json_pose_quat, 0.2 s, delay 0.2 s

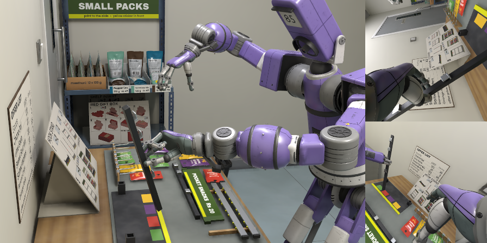R 442 -315 350, 11 12 -99, 99 4 12, 96, tips 15 -12 123, 21 106 124, 4 106 125, -13 107 122. L 718 62 259, 93 1 -37, -12 95 -27, 11, tips 15 -35 124, 23 -61 126, 6 -61 125, -10 -43 56. Base. Camera 1155 1153 757, -43 -85 -31, -90 44 2
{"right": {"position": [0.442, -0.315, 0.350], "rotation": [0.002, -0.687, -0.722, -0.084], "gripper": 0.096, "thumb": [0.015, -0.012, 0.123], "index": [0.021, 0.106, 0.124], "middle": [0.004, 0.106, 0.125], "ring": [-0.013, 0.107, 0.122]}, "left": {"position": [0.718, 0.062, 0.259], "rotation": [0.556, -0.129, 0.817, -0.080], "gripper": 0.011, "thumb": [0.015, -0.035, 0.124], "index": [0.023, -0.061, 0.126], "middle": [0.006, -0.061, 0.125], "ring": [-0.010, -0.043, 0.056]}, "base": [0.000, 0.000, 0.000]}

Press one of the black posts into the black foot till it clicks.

{"right": {"position": [0.442, -0.316, 0.350]}, "left": {"position": [0.762, 0.093, 0.309], "rotation": [0.678, 0.054, 0.727, -0.098], "gripper": 0.000, "thumb": [0.016, -0.048, 0.120], "index": [0.022, -0.054, 0.124], "middle": [0.006, -0.055, 0.123], "ring": [-0.010, -0.042, 0.056]}}
